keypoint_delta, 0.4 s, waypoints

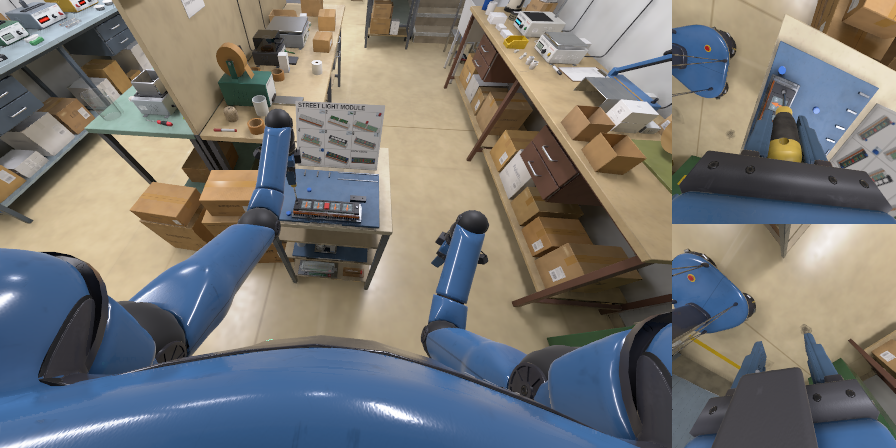R 376 747 333, 0 100 0, 64 0 77, 56. L -166 616 597, 0 100 0, -11 0 99, 33. Base. Camera 845, 0 84 54, 100 0 0

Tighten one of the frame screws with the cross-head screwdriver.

R500500500 L498500501489500457513500541 B500500500
